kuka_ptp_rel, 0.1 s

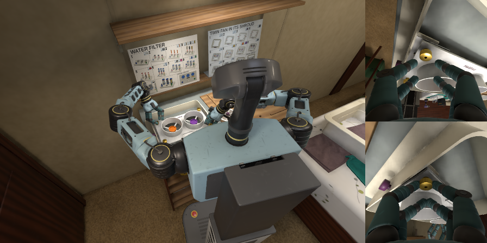R joints 78 47 -90 122 -109 61 106, 431 -48 75, 22 39 -90, -87 49 0, 17, tips 19 -17 131, 19 17 130, -19 7 127, -19 -5 127. L joints 94 37 -109 58 -56 94 -35, 517 246 93, -37 -27 -89, 60 -80 0, 30, tips 18 23 131, 19 -23 131, -19 -23 131, -19 23 131. Torso joints 649. Base. Camera -240 205 828, 69 -10 -72, -20 -98 -6

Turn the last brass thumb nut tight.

R: PTP_REL {A1 0.02, A2 0.00, A3 0.03, A4 -0.02, A5 0.06, A6 0.02, A7 -0.03}
R: GRIP(2.3)
L: PTP_REL {A1 -0.61, A2 0.12, A3 -0.25, A4 0.09, A5 0.08, A6 -1.29, A7 0.92}
L: GRIP(21.4)
